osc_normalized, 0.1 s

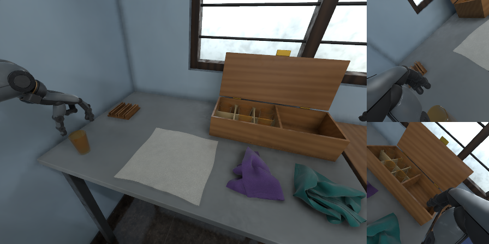R 529 -320 227, -1 0 -100, 99 17 -1, 96, tips 17 -13 122, 29 106 123, 6 107 125, -18 107 121. L 454 499 127, 0 0 -100, -99 12 0, 77, tips 16 0 124, 28 -93 125, 6 -94 125, -13 -40 66. Base. Head 17 34. Camera 134 26 439, 79 24 -56, 30 -96 0

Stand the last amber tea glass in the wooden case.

[0.000, 0.000, 0.000, 0.000, 0.000, 0.000, -1.00, 0.000, 0.000, 0.000, 0.000, 0.000, 0.000, 0.000, 0.000, 0.000, 0.000, 0.000, 0.000, -0.008, 0.016, -0.062, 0.003, -0.002, -0.006, -0.61, 0.000, 0.000, 0.000, 0.000, 0.000, 0.000, 0.000, 0.000, 0.000, 0.000, 0.000, 0.000, 0.000, 0.000, 0.000, 0.000, 0.000]
